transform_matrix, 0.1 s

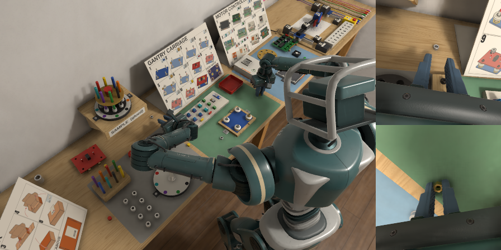R 578 -208 862, -1 0 -100, 8 100 0, 14. L 556 324 915, 84 31 -44, 34 -94 -1, 23. Base. Camera -279 531 1946, 58 -23 -78, -37 -93 0
right matrix: -0.996 0.084 -0.005 0.578 0.084 0.996 0.001 -0.208 0.005 0.000 -1.000 0.862; gripper: 0.014
left matrix: 0.421 0.336 0.843 0.556 0.140 -0.942 0.306 0.324 0.896 -0.010 -0.443 0.915; gripper: 0.023
base: 0.000 0.000 0.000

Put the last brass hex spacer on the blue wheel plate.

right matrix: -0.997 0.081 -0.006 0.578 0.081 0.997 0.006 -0.206 0.006 0.006 -1.000 0.860; gripper: 0.000
left matrix: 0.421 0.336 0.842 0.556 0.141 -0.942 0.306 0.324 0.896 -0.010 -0.444 0.914
